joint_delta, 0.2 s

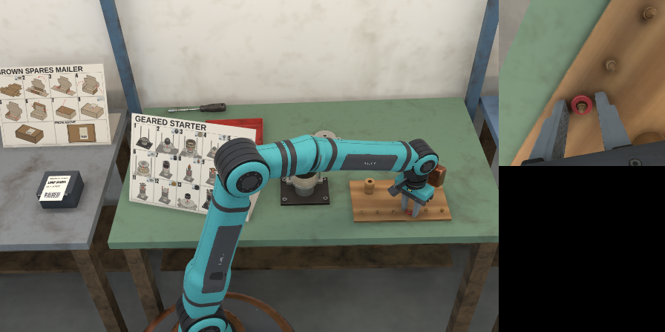R joints 90 13 98 0 68 -24, 62 -708 25, 0 0 -100, 91 41 0, 29. Base. Camera -961 81 1391, 71 -20 -68, -33 -94 -7

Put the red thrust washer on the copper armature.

R500500500499501500471 B500500500
